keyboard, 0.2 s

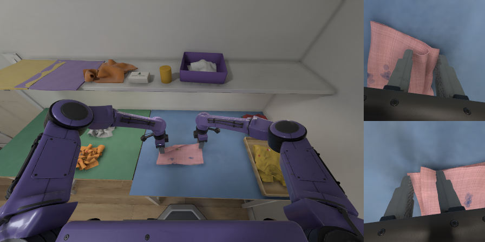R 117 692 387, 2 99 -14, 11 -14 -98, 36. L -122 692 353, 1 99 -14, -11 14 98, 36. Base. Head 0 50. Camera 719, 0 77 64, 100 0 0

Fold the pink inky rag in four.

R> a1 r2 w9 L> a1 r2 w11
